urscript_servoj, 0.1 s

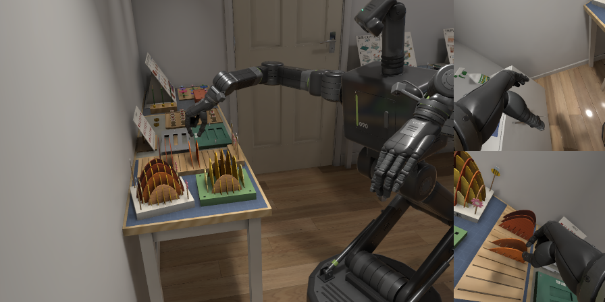R joints 101 85 -88 109 57 -67 55, 505 -485 126, 9 -5 -99, 90 -43 11, 4, tips 15 33 124, 15 61 126, 7 43 74, -10 40 66, -21 39 60. L joints 107 81 -65 134 85 -91 53, 383 300 231, 0 0 -100, -100 0 0, 96, tips 15 12 123, 21 -106 124, 4 -106 125, -13 -107 122, -28 -104 102. Torso joints 192. Base. Camera 1027 755 629, -43 -81 -40, -87 49 -5
servoj([1.7636, 1.4800, -1.5381, 1.8959, 0.9986, -1.1697, 0.9634]) # right
rq_move(245) # right
set_thumb([0.015, 0.033, 0.124]) # right
set_index([0.015, 0.061, 0.126]) # right
set_middle([0.007, 0.043, 0.074]) # right
set_ring([-0.010, 0.040, 0.066]) # right
set_little([-0.021, 0.039, 0.060]) # right
servoj([1.8690, 1.4098, -1.1328, 2.3448, 1.4791, -1.5877, 0.9178]) # left
rq_move(0) # left
set_thumb([0.015, 0.012, 0.123]) # left
set_index([0.021, -0.106, 0.124]) # left
set_middle([0.004, -0.106, 0.125]) # left
set_ring([-0.013, -0.107, 0.122]) # left
set_little([-0.028, -0.104, 0.102]) # left
set_torso([0.192])
set_base([0.000, 0.000, 0.0000])

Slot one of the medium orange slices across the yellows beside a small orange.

servoj([1.7467, 1.4832, -1.5457, 1.8990, 0.9847, -1.1506, 0.9764]) # right
set_ring([-0.010, 0.041, 0.066]) # right
set_little([-0.021, 0.039, 0.059]) # right
set_base([0.000, 0.000, 0.0001])
